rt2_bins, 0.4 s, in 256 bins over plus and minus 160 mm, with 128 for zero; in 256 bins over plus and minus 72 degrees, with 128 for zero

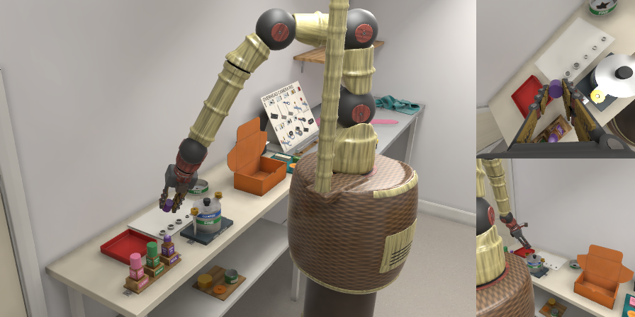R 435 409 146, 51 2 -86, -38 -89 -25, 29. Base. Camera -751 1131 913, 69 -60 -40, -65 -76 1

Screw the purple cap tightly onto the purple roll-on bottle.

0 92 154 138 113 150 172 255 128 128 128
